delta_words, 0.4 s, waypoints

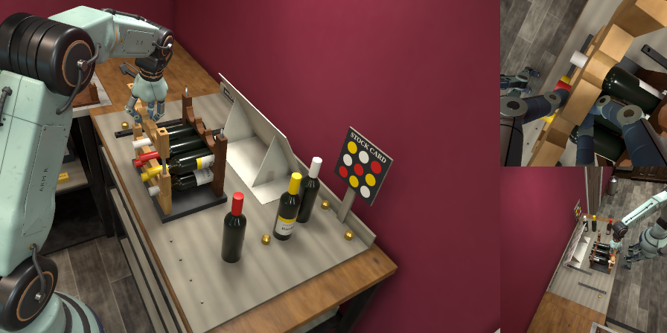R -230 590 872, -15 98 15, 85 5 52, 11, tips 0 -26 146, 5 6 146, -4 6 146. Base. Camera 868, 7 65 76, 99 -11 0

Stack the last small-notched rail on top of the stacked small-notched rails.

R down 56 tipaway 0 open 23t500533482i465477463m535477462 B500500500
